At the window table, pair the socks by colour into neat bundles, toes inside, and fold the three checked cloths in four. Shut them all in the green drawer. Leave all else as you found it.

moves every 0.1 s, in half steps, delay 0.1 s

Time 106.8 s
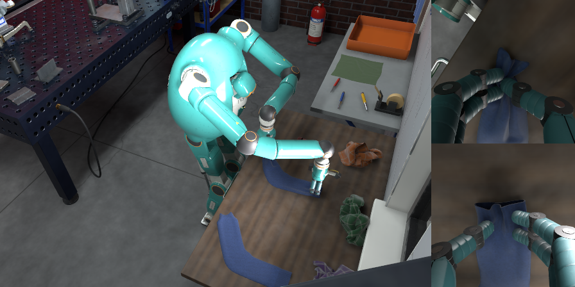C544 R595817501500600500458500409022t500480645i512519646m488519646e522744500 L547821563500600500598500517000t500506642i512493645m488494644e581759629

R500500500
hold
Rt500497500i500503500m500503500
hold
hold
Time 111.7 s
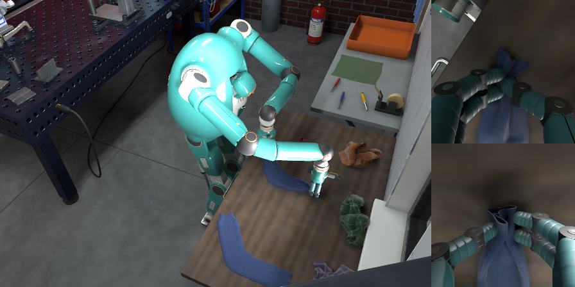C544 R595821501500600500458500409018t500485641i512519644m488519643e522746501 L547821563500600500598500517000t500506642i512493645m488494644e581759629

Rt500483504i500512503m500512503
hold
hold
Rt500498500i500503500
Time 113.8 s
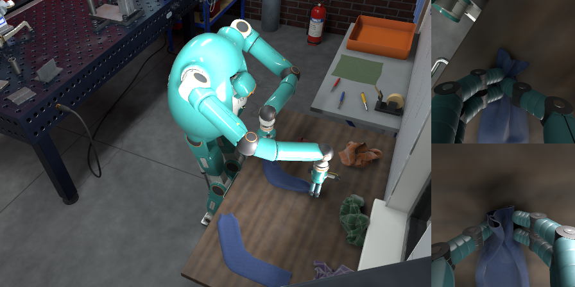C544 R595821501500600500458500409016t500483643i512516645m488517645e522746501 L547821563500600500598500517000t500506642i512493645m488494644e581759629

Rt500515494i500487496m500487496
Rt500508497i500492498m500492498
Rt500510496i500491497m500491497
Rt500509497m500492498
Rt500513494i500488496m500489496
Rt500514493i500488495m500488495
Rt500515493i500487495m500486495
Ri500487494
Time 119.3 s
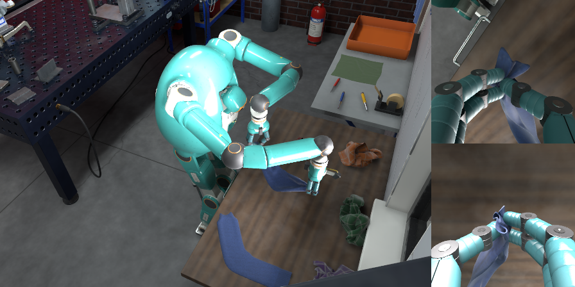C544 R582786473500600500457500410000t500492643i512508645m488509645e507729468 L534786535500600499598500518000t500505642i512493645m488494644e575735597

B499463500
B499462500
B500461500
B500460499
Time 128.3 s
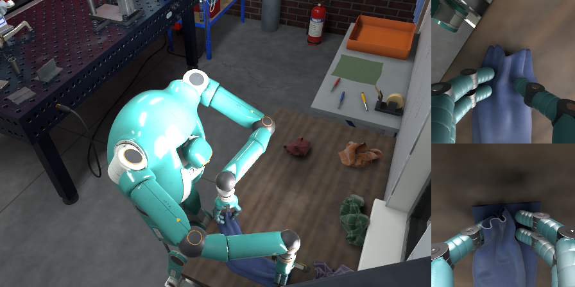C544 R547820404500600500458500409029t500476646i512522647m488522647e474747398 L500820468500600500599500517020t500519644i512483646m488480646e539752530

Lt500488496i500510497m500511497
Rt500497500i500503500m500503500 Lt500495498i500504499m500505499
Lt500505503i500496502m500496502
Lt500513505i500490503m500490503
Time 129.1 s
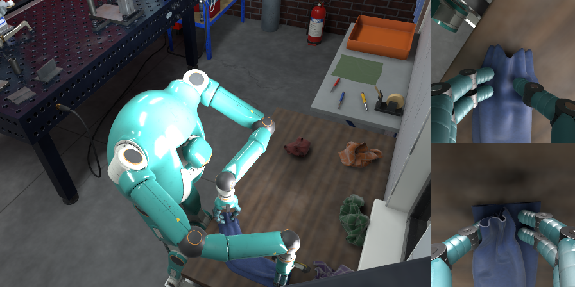C544 R547820404500600500458500409034t500474646i512525647m488525647e474747398 L500820468500600500599500517023t500521645i512481646m488480646e539752530

hold
Rt500497500i500503500m500503500 Lt500504500i500497500m500498500
Lm500497500
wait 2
R500498500t500497500i500503500m500503500 Lt500504500i500498500m500497500
Rm500503500
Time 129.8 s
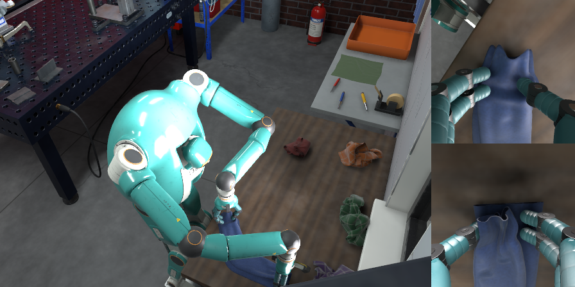C544 R547820404500600500458500409040t500471646i512528647m488528647e474747398 L500820468500600499599500517031t500525645i512477646m488477646e539752530

Lt500504501
Lt500502501
Rt500497500i500503500m500503500 Lt500503501i500497501m500497501
Rm500503500 Li500498500
Li500498500
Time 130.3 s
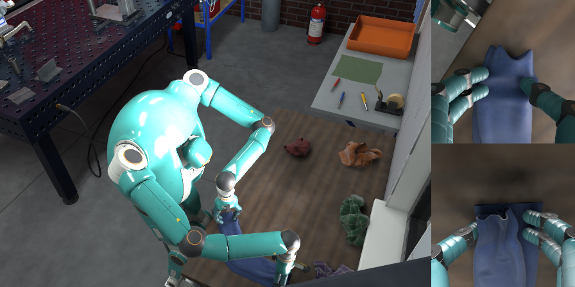C544 R547820404500600500458500409047t500467646i512531647m488531647e474747398 L500820468500600499599500517037t500529646i512475647m488475647e539752530

Lm500497500
Rt500497500i500504500m500503500 L500500500t500503500i500497500m500495500
Rm500503500 Lm500495500
Li500498500m500495500
Lm500499500
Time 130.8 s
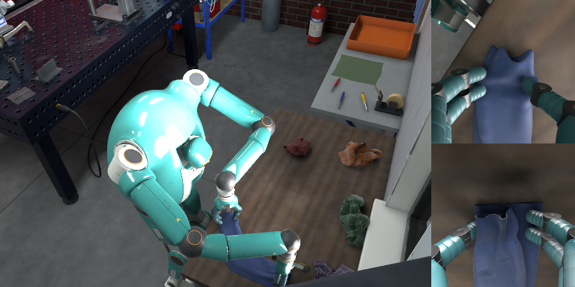C544 R547820404500600500458500409053t500464646i512535647m488534647e474747398 L500820468500600500599500517043t500531646i512472646m488471647e539752530

Rt500497500i500503500m500504500 Lt500503499i500498500m500499500
hold
hold
Rm500501500 Lt500499500
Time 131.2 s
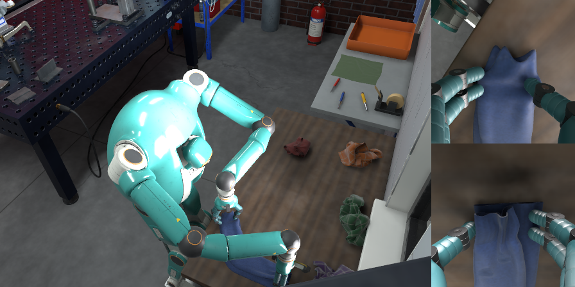C544 R547820404500600500458500409060t500461646i512538647m488538647e474747398 L500820468500600500599500517048t500534645i512470646m488469647e539752530

Lt500499500i500501500m500501500
Lt500496499i500504499m500504499
Lt500492499i500507499m500507499
Lt500492499i500507499m500507499
Lt500495500i500504500
Li500503500
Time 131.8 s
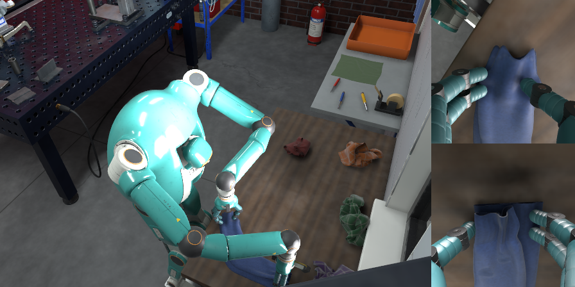C544 R547820404500600500458500409060t500461646i512538647m488538647e474747398 L500820468500600500599500517036t500527644i512475646m488474646e539752530

R500496500500498500500e502490499 L500496500500504500500i500501500m500501500
R500488500500494500500e502486495 L501488497500516500500t500502501i500497501m500498501
R500480500500490500500 L502482495500526500500t500505501i500493501m500494501
R498480501501488502500 L500480496502530499500t500506501i500492501m500493501
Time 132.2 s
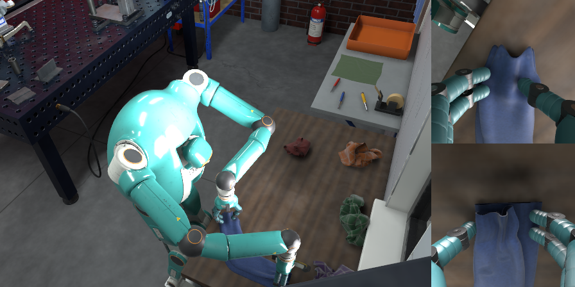C544 R548818404501600500460500408060t500461646i512538647m488538647e474745398 L500818467500600499599500512032t500526645i512477646m488476646e539751530

R500474500500486500500 L502476495500532500500t500506500i500493500m500493500
R500474500500486500500 L502476495500534500500i500496500m500496500
R500478500500486500500 L502478495500534500500t500502500
R500480500500486500500 L502480495500534500500
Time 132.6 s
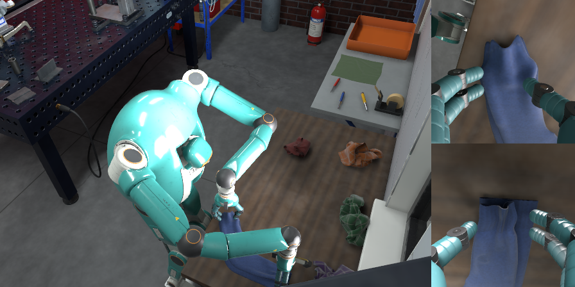C544 R547814404500600500469500405060t500461646i512538647m488538647e474743396 L500814466500600500599500488047t500533645i512469647m488469647e541746528

R498484501500484500500 L501484497500534500500
R498486501500484500500 L501488497500532500500
R500488500500484500500 L500488500501532502500
R500488500500482500500 L500488500501534502500
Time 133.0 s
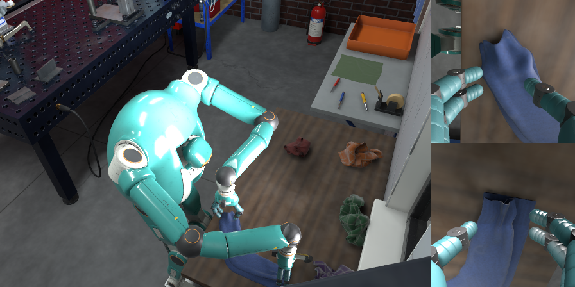C544 R547810404500600500480500402060t500461646i512538647m488538647e474741395 L500810465500600499593500463048t500533645i512468647m488468647e541743527

R498490501500482500500m500499500 L501490497500534500500
R498490501500482500500 L501490497500532500500
R498490501500482500500t500501500i500499500 L500490500500532500500
R498488501500482500500 L500488500500534500500
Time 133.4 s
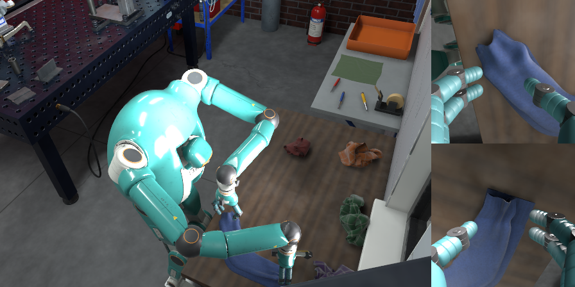C544 R547808404500600500494500400060t500461646i512538647m488538647e473740395 L500808465500600500581500441048t500533645i512468647m488468647e542740527

R498490501500482500500 L502490499500534500500
R498490501500482500500 L501490497500532500500
R498490501501482502500m500499500 L499490498500532500500
R500488500501484502500 L499488498500532500500
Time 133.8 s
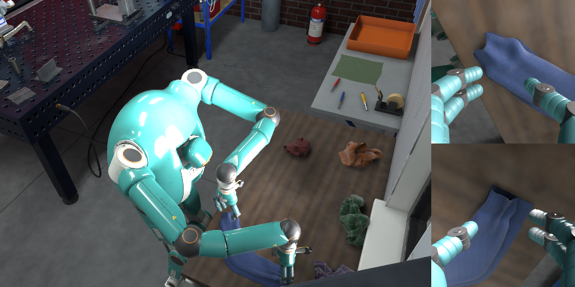C544 R547805405501600500508500400059t500461646i512538647m488538647e473738394 L501805465500600500563500423048t500533645i512468647m488468647e542737526

R498490501500484500500t500501500i500499500 L502490499500532500500
R497490499500482500500m500499500 L502490499500534500500
R497490499500482500500 L499490498500534500500
R498488501500482500500 L499488498500532500500
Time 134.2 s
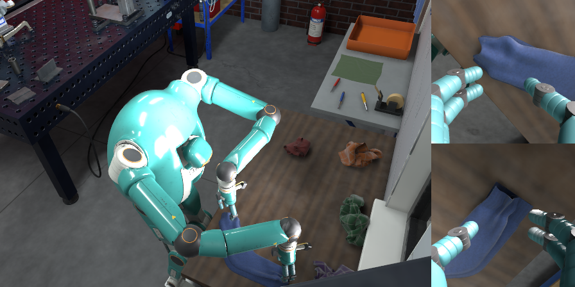C544 R546803405500600500521500402058t500462646i512537647m488537647e473737393 L501803465500600500542500409048t500533645i512468647m488468647e543734526

R499490503500484500500 L500490500500530500500
R501492502500488500500 L502492499500524500500
R500496500500492500500 L500496500500516500500
L500498500
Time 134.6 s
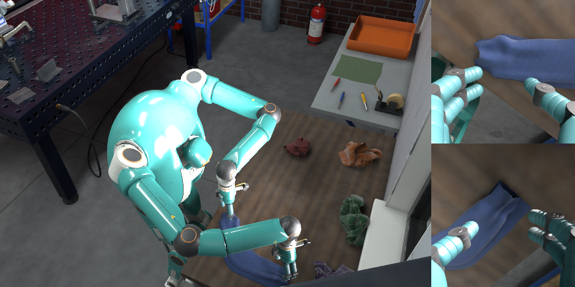C544 R546801405500600500532500405058t500462646i512537647m488537647e473736393 L501801464500600500521500402048t500533645i512468647m488468647e543732525

R500500500500498500500
hold
hold
L501510502
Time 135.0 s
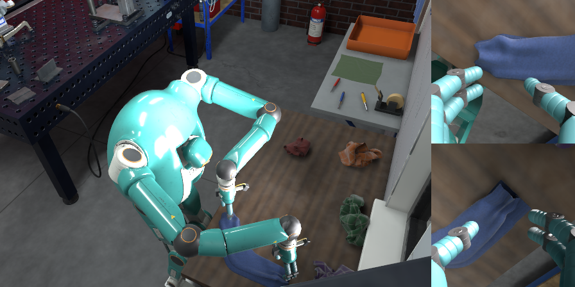C544 R546800405500600500534500406058t500462646i512537647m488537647e472736393 L501801464500600500518500402048t500533645i512468647m488468647e543732525

L501520506500502500500
L503532510
L503538512500502500500
L502544514500504500500
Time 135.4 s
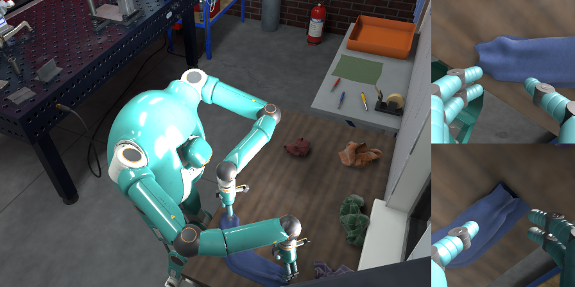C544 R546800405500600500534500406058t500462646i512537647m488537647e472736393 L501805466500600500517500401048t500533645i512468647m488468647e543734526

L502544514
L503540512500502500500
L503534507
L501526506
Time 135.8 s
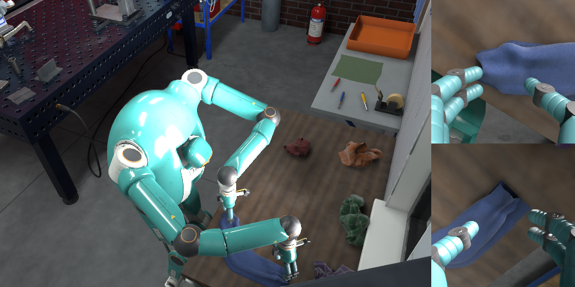C544 R546800405500600500534500406058t500462646i512537647m488537647e473736393 L502814468500600500515500401048t500533645i512468647m488468647e543739528

L501518502
L500516500
L500516500
L500514500
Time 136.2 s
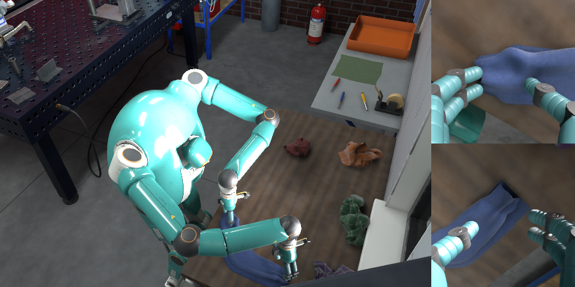C544 R546800405500600500534500406058t500462646i512537647m488537647e472736393 L502819469500600500514500401048t500533645i512468647m488468647e542742529

L500510500
hold
hold
L500504500
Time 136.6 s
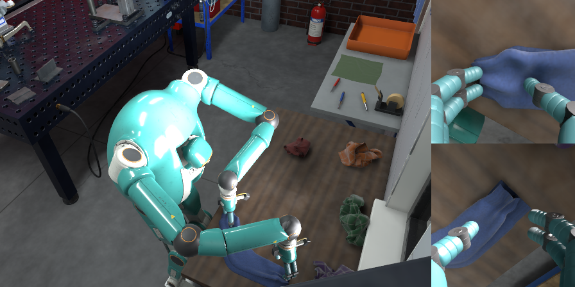C544 R546800405500600500534500406058t500462646i512537647m488537647e472736393 L502820469500600499514499401047t500533645i512468647m488468647e542743529

L499504498t500494499i500505499m500505499
Lt500485497i500512498m500512498
L499504498t500477493i500518495m500519495
L499504498t500477492i500518495m500519495
L501502497t500483494i500515496m500515496
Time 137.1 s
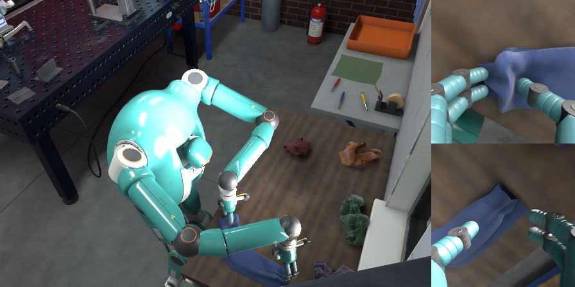C544 R546801405500600500534500406058t500462646i512537647m488537647e473736393 L502821469500600499514499401025t500520642i512478645m488478645e542743529

Lt500493499i500508499m500508499
Lt500500503i500503501m500502501
L499500498t500503504i500500502m500499502
L500500496t500504503
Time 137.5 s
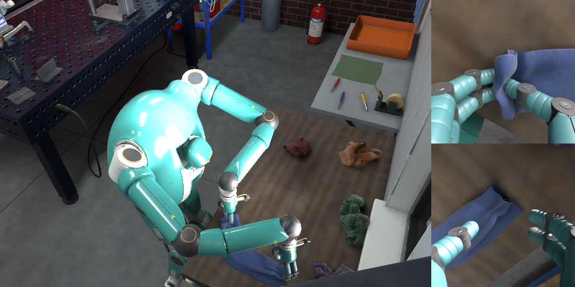C544 R546800405500600500534500406058t500462646i512537647m488537647e472736393 L502821468500600500514500401003t500509640i512488643m488489643e542743529

Lt500505503i500498502m500497502
L501502497t500507504i500495503m500494503
L501502497t500508504i500496502
L501502497t500505503i500500501m500498502
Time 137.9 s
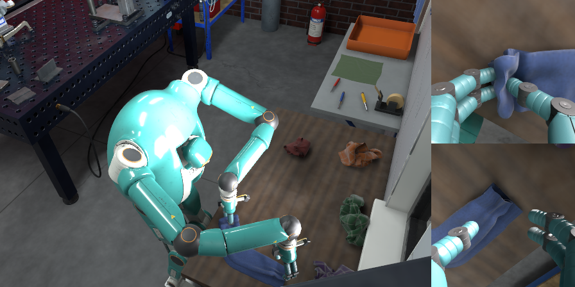C544 R546800405500600500534500406058t500462646i512537647m488537647e472736393 L502821467500600500514500401010t500512643i512485646m488486645e542743528

L501504497t500499500i500504499m500503500
L501504497t500491497i500509497m500508497e499494494
L501504497t500484493i500515494m500514494
Lt500482491i500516493m500516493
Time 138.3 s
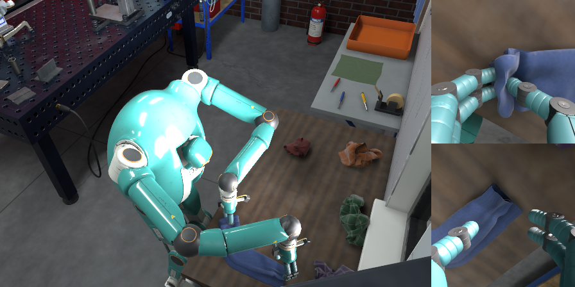C544 R546801405500600500534500406058t500462646i512537647m488537647e472736393 L502820467500600500514500401004t500509643i512489645m488489645e541742527

L501502497t500484492i500514494
Li500514494m500513495
Lt500484492
L501502497i500515494
hold
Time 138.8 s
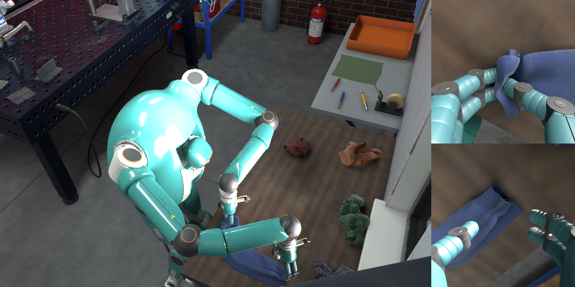C544 R546800405500600500534500406058t500462646i512537647m488537647e472736393 L502821466500600500514500401000t500507642i512490645m488492644e541742527

Lt500484491m500514494
hold
hold
Li500516493
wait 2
L499498498
L501494497t500483491
L500488496
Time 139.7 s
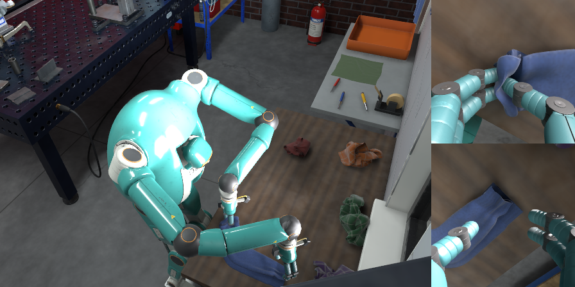C544 R546801405500600500534500406058t500462646i512537647m488537647e472736393 L502820466500600500514500401000t500507642i512491645m488492644e541742527

L500482496
L500480496
L502482495m500514494
L501482493
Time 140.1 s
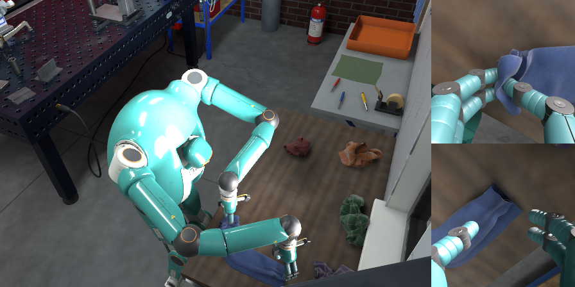C544 R546800405500600500534500406058t500462646i512537647m488537647e472736393 L502817465500600500514500401000t500507643i512491645m488492645e542740526

L502480490
L502480486
L502480486
L502480486
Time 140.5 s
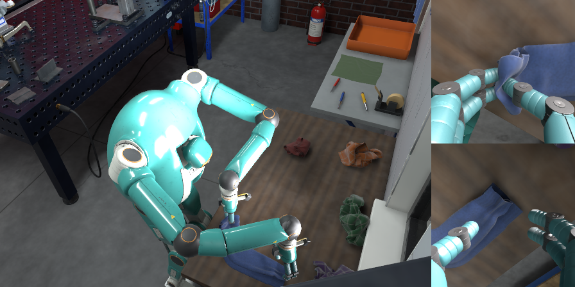C544 R546800405500600500534500406058t500462646i512537647m488537647e472736393 L503812462500600500515500401000t500507643i512491645m488492645e541738525

L501480484
L502484486
L502488490
hold
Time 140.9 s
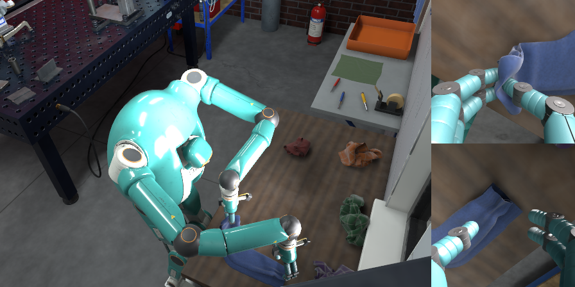C544 R546800405500600500534500406058t500462646i512537647m488537647e472736393 L503808460500600500514500401000t500507643i512491645m488492645e541735523

hold
L500500500
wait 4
L502498495503502501500
L503496488
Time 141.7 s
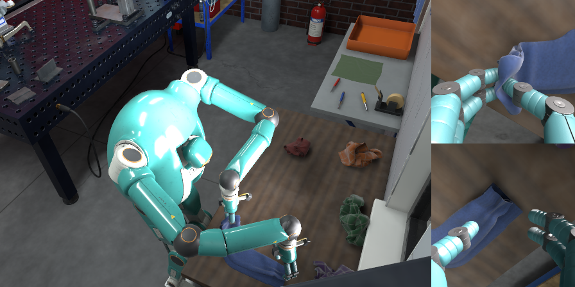C544 R546800405500600500534500406058t500462646i512537647m488537647e472736393 L503808459500600500514500401000t500507643i512491645m488492645e541735522

L503494479504500500500
L504494471504500500500
L505492469504500500500
L503494470505500502500
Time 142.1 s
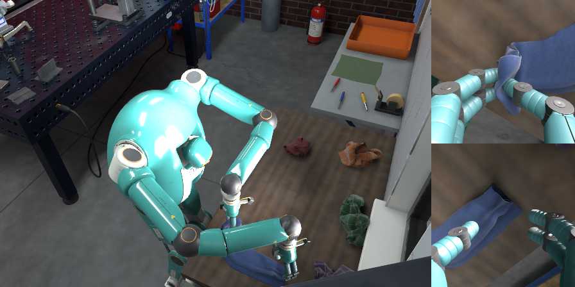C544 R546800405500600500534500406058t500462646i512537647m488537647e472736393 L504807454500600503514503401000t500507643i512491645m488492645e539734518

L506496471507500501500
L506500471
L506504471504500500500
L505508473505500502500
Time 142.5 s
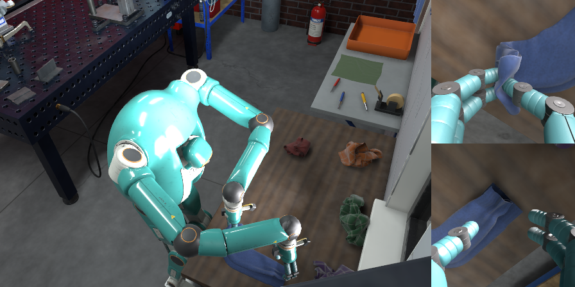C544 R546800405500600500534500406058t500462646i512537647m488537647e473736393 L506806448499600508514508401000t500507643i512491645m488492645e534733512

L504510471505500502500
L506510471504500500500
L505512473504500500500
L503514474504500500500
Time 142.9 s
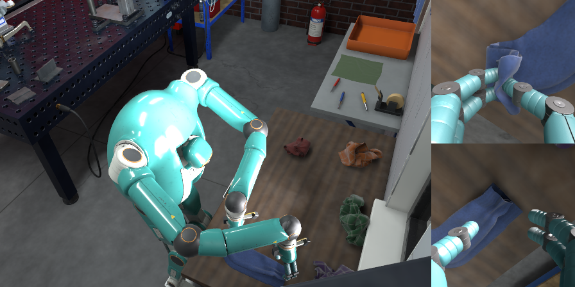C544 R546800405500600500534500406058t500462646i512537647m488537647e473736393 L507808442498599512514512402000t500507643i512491645m488492645e529735506

L505518478504500500500
L505522482504500498500
L503526483502500499500
L503526483502500499500
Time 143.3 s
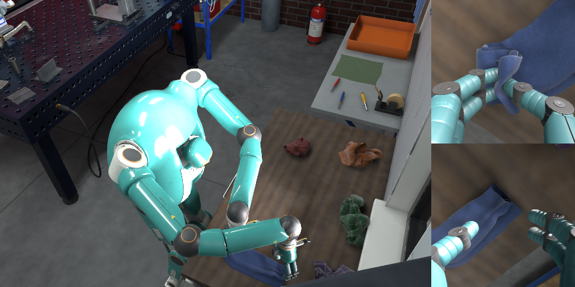C544 R546800405500600500534500406058t500462646i512537647m488537647e473736393 L508813437498599516514516402000t500507643i512491645m488492645e522737500

L503520488
L500514491502500499500
L500508496
hold
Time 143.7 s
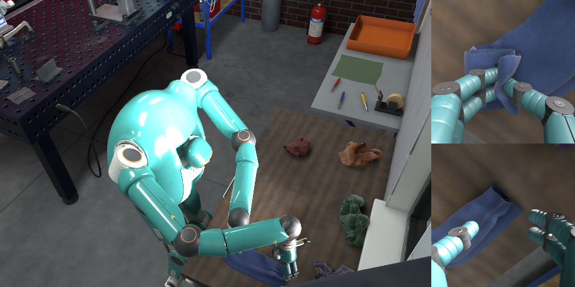C544 R546800405500600500534500406058t500462646i512537647m488537647e472736393 L508817435498598517514517402000t500507643i512491645m488492645e517739497

hold
hold
L501504497
L502506495t500485492i500514494m500513494
L499504494t500489495i500511496m500509496
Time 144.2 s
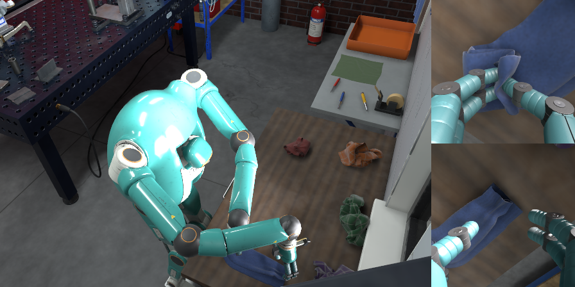C544 R546800405500600500534500406058t500462646i512537647m488537647e472736393 L509817434498599517514517402000t500507643i512491645m488492645e516740496

L500500496501500502500t500491496i500509496m500508497
L500498496t500494497i500506497m500505498
Lt500503500i500499499m500498500
L500500496t500509502i500494501m500493501
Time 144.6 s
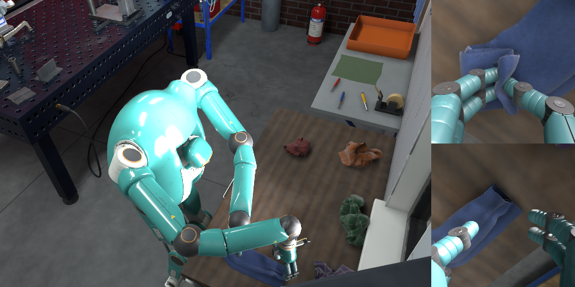C544 R546800405500600500534500406058t500462646i512537647m488537647e472736393 L508817434497598518514518403000t500507643i512491646m488491645e514740495

Lt500509502i500494501m500493501
L500498496t500512502i500490501m500490501
Lt500506501i500494501m500495501
L501498497t500506500i500494500m500494500
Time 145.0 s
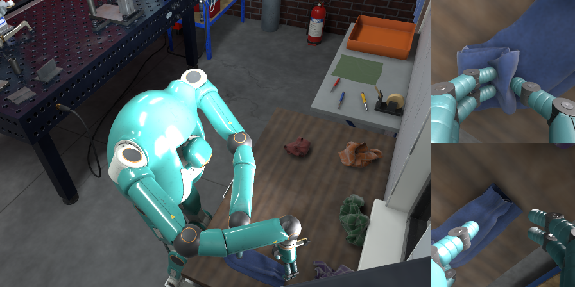C544 R546800405500600500534500406058t500462646i512537647m488537647e472736393 L509817433497598518514518403019t500519645i512483646m488483646e513740495

L501500497i500496500m500496500
L500500496t500505500i500495500m500494500
L500500496
L501498497t500505500i500495500m500494500
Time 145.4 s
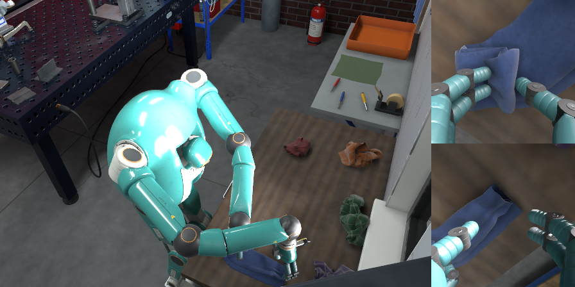C544 R546800405500600500534500406058t500462646i512537647m488537647e472736393 L509817432497598518514518403029t500524645i512478647m488478647e512740494

L501498497m500496500
L500498496t500506500i500494500m500495500
L498496496t500504500i500496500
L499482503496500500500t500504500i500496500m500496500
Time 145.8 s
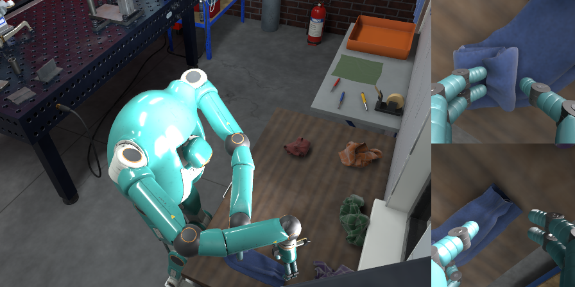C544 R546800405500600500534500406058t500462646i512537647m488537647e472736393 L509816431497598518514518403040t500529645i512472647m488472647e511739493

L500466509493500499500t500504500i500496500m500496500
L502458513490500498500t500503500
L500458513490500498500i500497500m500497500
L499466512493500499500t500501500
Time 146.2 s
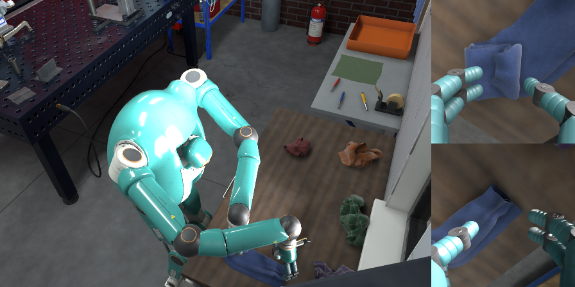C544 R546800405500600500534500406058t500462646i512537647m488537647e472736393 L509809433499599512514512402048t500533645i512468647m488468647e519736497

L499474507496500500500m500499500
hold
L500496500
hold
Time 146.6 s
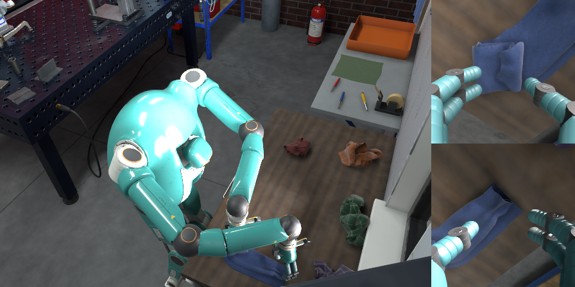C544 R546800405500600500534500406058t500462646i512537647m488537647e472736393 L509805434499600508514508401049t500534645i512467647m488467647e524732501

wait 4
L499502498
hold
hold
hold
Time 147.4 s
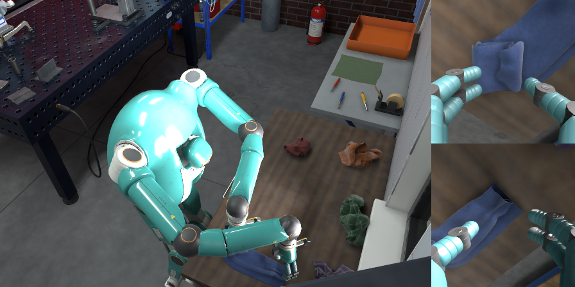C544 R546800405500600500534500406058t500462646i512537647m488537647e472736393 L508805434499600509514509401050t500534645i512467647m488467647e524732500

R491498504500502500500t500505500i500495500m500495500 L505494515498500501500
R480496510e484492485 L510488531497500499500
R469494515500504500500t500505500i500495500m500495500 L518482547496500500500
R463492520500506500500t500507499i500495499m500495499 L521480557494500501500
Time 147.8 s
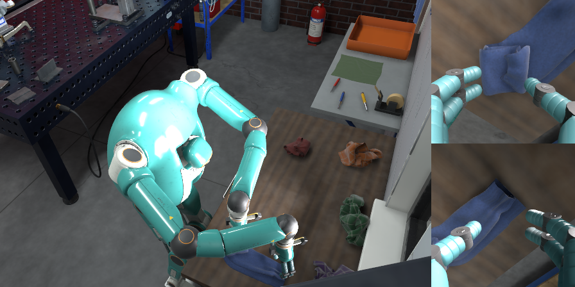C544 R543800406500600500533500406050t500466646i512533647m488533647e471735391 L510803438499600507514507401050t500534645i512467647m488467647e528732504

R457492521500508500500t500501500i500499500m500499500 L524478564493500499500
R457492521500508500500i500499500 L522476565495500498500
R458492523501508502500t500498500m500501500 L521476563496498500500
R458494527501506502500 L523478562496498500500
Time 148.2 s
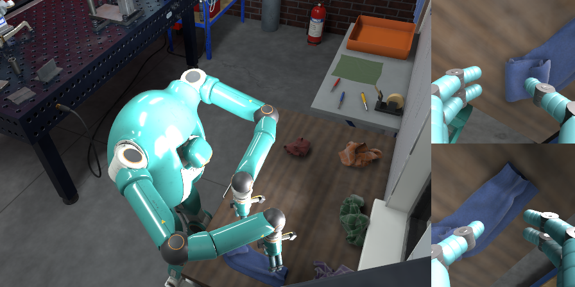C544 R534798411501600500528500404046t500468646i512531647m488531647e464735386 L514798452500600502514502401050t500534645i512467647m488467647e539728518

R459500540500506500500 L528484562498494501500
R461504552500506500500 L531486560500488500500
R463504558501506502500 L531488560500486500500
R463506558501506502500 L532488562501486502500
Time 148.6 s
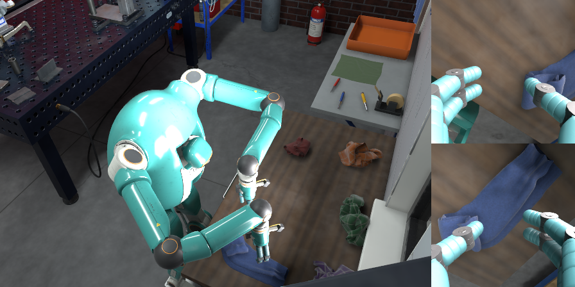C544 R525798420501600500523499403046t500468646i512531647m488531646e460736384 L520794465500600499520499402050t500534645i512467647m488467647e547726532

R462506559500506500500e501504502 L532488562503486501500
R462506559500506500500 L533488559502486499500
R462506559 L531488560500486500500
R462506559501504502500 L531490560500486500500
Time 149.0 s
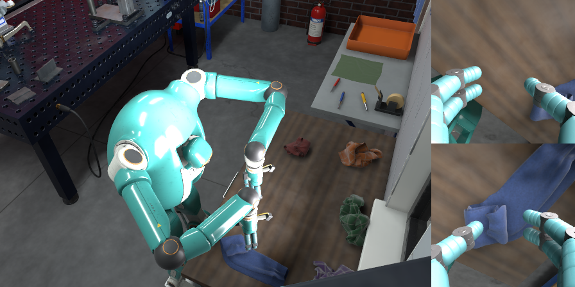C544 R516799433501600499519499402046t500468646i512531647m488531646e460737384 L527792479500600500531499405050t500534645i512467647m488467647e551723547

R462506560501506502500 L533488559500486500500
R463506558500506500500 L532488558501488502500
R469506546500504500500 L526492550503490501500
R478504533501504502500 L517494536502492499500
